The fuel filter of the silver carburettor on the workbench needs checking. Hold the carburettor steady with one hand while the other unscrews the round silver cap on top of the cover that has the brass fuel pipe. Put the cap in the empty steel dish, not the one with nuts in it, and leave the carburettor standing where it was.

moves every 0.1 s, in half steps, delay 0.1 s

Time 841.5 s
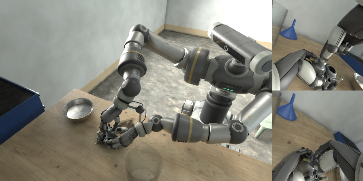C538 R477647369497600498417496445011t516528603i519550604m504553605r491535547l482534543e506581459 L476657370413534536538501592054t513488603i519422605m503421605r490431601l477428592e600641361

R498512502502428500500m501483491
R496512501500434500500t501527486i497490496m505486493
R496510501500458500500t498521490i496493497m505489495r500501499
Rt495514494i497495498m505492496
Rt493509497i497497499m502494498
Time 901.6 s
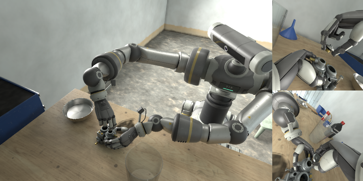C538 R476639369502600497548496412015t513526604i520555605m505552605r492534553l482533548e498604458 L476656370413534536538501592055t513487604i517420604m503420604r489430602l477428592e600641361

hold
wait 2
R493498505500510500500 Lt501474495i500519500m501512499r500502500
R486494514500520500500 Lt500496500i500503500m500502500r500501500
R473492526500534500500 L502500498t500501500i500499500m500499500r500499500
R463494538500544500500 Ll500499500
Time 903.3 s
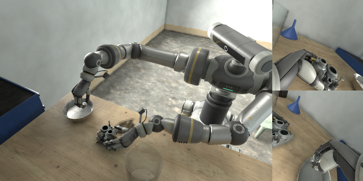C538 R442642404498600497442497418015t513526604i520555605m505552605r492534554l482533549e502614485 L476657370413534536538500592081t513511603i518410604m503410605r489412602l478418589e600641360

R461554540500552502500 L509496495
R476554524500536502500 L516490490
R488546512500518500500 L524478488
R495536505 L530468491e524480465
R500526500 L537456498500494500500e524476465
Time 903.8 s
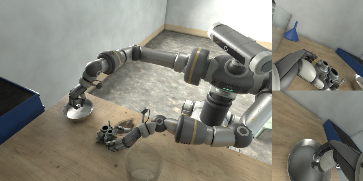C538 R433655413497600498415497448015t513526604i520555605m505552605r492534554l482533549e503619488 L480654368413534536538500592081t513510603i518411604m503410605r489410602l477412586e603641357

R500520500 L541448507500488500500e521478471
R500514500 L542446517500488500500e516480478
R500508500 L539446523500490500500e511478484
R500506500 L537446531500490500500e506478489
L537452535500490500500e501480494
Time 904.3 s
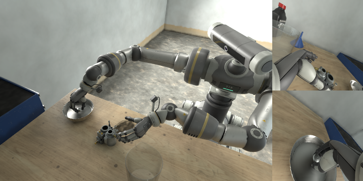C538 R433660413497600498415497448015t513526604i520555605m505552605r492534554l482533549e503619488 L490641370410534528530501595081t513510603i518411604m503410605r489410602l477412586e608635349

R500502500500502500500 L529462531500494500500e500482498
L520474524500496500500e498476498
L510486512e498480498
Rt500499500
L500500500
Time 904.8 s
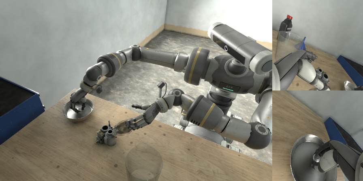C538 R433661413497600498414497449015t513526604i520555605m505552605r492534554l482533549e503619488 L497632377409534523525501597081t513510603i518411604m503410605r489410602l477412586e609629348

hold
R500502500
Rm500502500
R500504500
Rt500495501i500504500m500506501r500500501l500500501
Rt500488501i500511500m500512501
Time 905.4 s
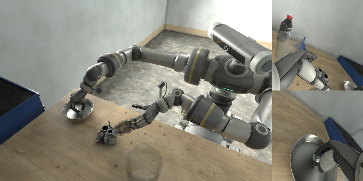C538 R433661413497600498414497449016t513526604i520554605m505554605r492534554l482533549e503619488 L497631377409534523525501597081t513510603i518411604m503410605r489410602l477412586e609629348

Rt500483501i500515500m500515500r500500501
Rt500482501i500512500m500512500
Rt500483500
Rt499486499
Rt499489499
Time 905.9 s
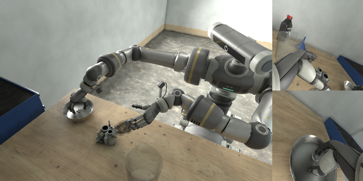C538 R433661413497600498414497449045t513512605i520570605m505570605r492534555l482533549e503619488 L497632377409534523525501597081t513510603i518411604m503410605r489410602l477412586e609629348

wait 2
Rt500498500
Rt500499500
Rt500501501
R500502500t500502501
R500502498t500503501
Rt500504500
R498502498
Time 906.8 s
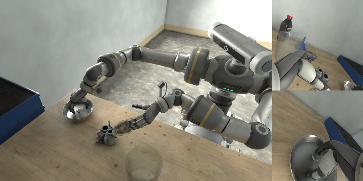C538 R433661413498600498414497449054t512503605i520570605m505570606r492534555l482533549e503619488 L497631377409534523525501597081t513510603i518411604m503410605r489410602l477412586e609629348

R498502498t501505500
R499498496t501505500
R500486498t501505500
R500472500t501503500
R504456501499500504500t500499500
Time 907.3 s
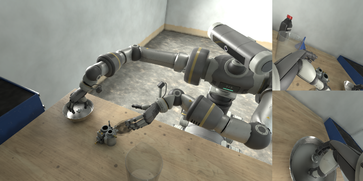C538 R433659413497600498414497449048t513509604i520570605m505570606r492534555l482533549e503619488 L497632377409534523525501597081t513510603i518411604m503410605r489410602l477412586e609629348

R508442501498500510500
R517428505492500523500
R529420509487500538500
R546426516486500546500
R558438518486500546500
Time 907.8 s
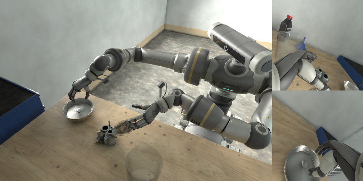C538 R437641414476597492417475449050t513508604i520570605m505570606r492534555l482533549e505624493 L497631377409534523525501597081t513510603i518411604m503410605r489410602l477412586e609629348

R556458517488500536500
R544474514492500525500
R525490508496500512500e514516514
R508498503499500504500
hold
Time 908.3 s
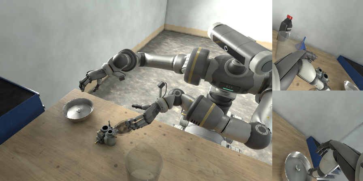C538 R447632417453587484427451453050t513508604i520570605m505570606r492534555l482533549e513637502 L497632377409534523525501597081t513510603i518411604m503410605r489410602l477412586e609629348

hold
hold
hold
hold
hold
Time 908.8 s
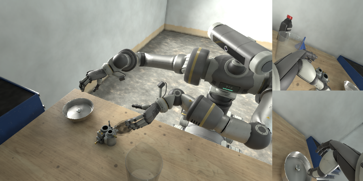C538 R447632417452587484427451453050t513508604i520570605m505570606r492534555l482533549e513637503 L497631377409534523525501597081t513510603i518411604m503410605r489410602l477412586e609629348

hold
hold
hold
hold
hold
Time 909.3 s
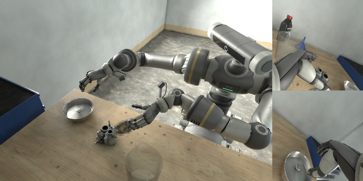C538 R447632417452587484427451453050t513508604i520570605m505570606r492534555l482533549e513637503 L497631377409534523525501597081t513510603i518411604m503410605r489410602l477412586e609629348

done
